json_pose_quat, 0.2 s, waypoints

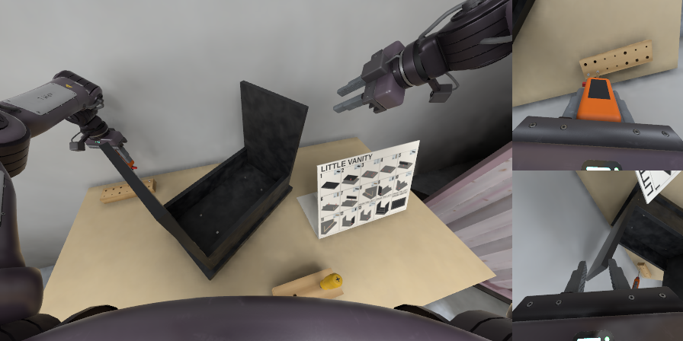R 527 -208 1225, 55 42 -72, -83 29 -47, 36. L 591 518 954, 1 0 -100, 8 100 0, 42. Base. Head 0 50. Camera 132 0 1432, 64 0 -77, 0 -100 0
{"right": {"position": [0.527, -0.208, 1.225], "rotation": [0.374, -0.596, 0.711, -0.019], "gripper": 0.036}, "left": {"position": [0.591, 0.518, 0.954], "rotation": [0.006, 0.042, 0.999, 0.002], "gripper": 0.042}, "base": [0.000, 0.000, 0.000], "head": [-0.002, 0.871]}

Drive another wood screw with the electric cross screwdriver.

{"right": {"position": [0.528, -0.207, 1.225]}, "left": {"position": [0.592, 0.519, 0.959], "rotation": [0.005, 0.042, 0.999, 0.001], "gripper": 0.032}}
